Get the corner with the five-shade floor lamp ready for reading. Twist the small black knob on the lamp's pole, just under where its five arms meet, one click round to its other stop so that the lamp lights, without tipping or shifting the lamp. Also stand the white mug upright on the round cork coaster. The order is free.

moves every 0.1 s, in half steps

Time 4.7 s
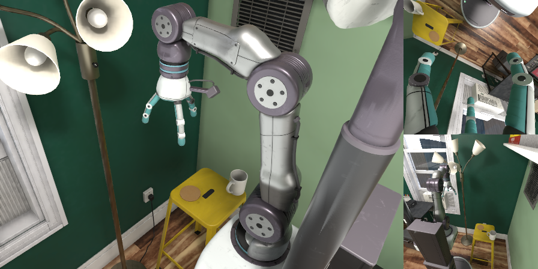C536 R486598389500600500435500424119t500431623i559534623m441534623e533554360

R501546502e500546500
R504542502e500546500
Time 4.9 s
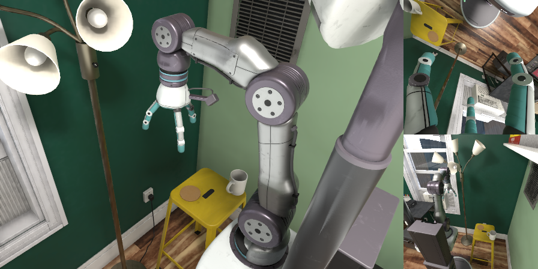C536 R486603389500600500435500424119t500431623i559534623m441534623e533559360

R504536502e498546501
R501526502e498538501
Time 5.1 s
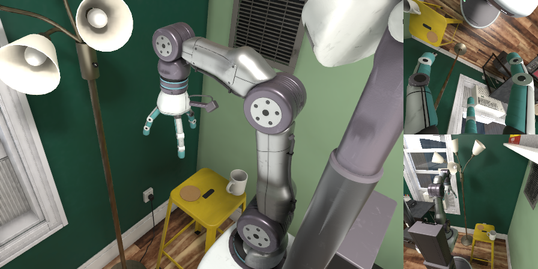C536 R486607389501600500435500424119t500431623i559534623m441534623e533563360

R499516503e498524501
R501508502
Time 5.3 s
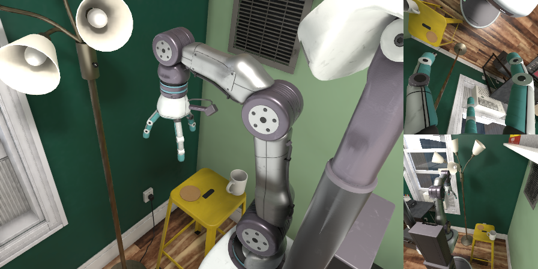C536 R486608389500600500435500424119t500431623i559534623m441534623e533566360

hold
hold
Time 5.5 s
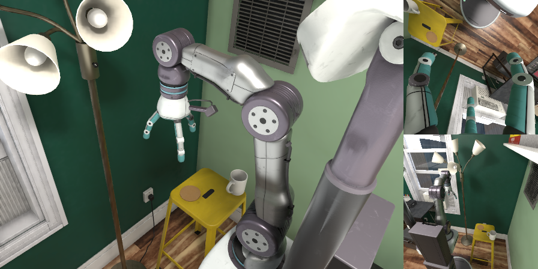C536 R486609389500600500435500424119t500431623i559534623m441534623e533566360

hold
R512518518500504500500
R526536536501510502500
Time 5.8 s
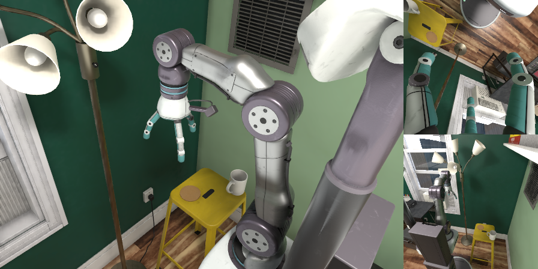C536 R487610390501600500434500424119t500431623i559534623m441534623e533566360

R539556556501516502500
R549570566502518503500
